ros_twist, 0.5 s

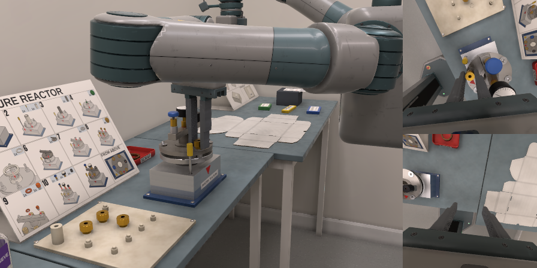R 474 -133 268, 0 0 -100, 0 -100 0, 70. L 437 188 137, 2 -2 -100, 97 -23 2, 25. Base. Camera 42 1028 414, 40 -88 -27, -91 -41 -2

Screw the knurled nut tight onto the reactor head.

right_twist: {linear: {x: 0.000, y: 0.000, z: 0.000}, angular: {x: 0.00, y: 0.00, z: 0.00}}
right_gripper: {position: 0.070}
left_twist: {linear: {x: 0.000, y: 0.000, z: 0.001}, angular: {x: 0.06, y: -0.04, z: -2.07}}
left_gripper: {position: 0.000}
cmd_vel: {linear: {x: 0.000, y: 0.000}, angular: {z: 0.000}}
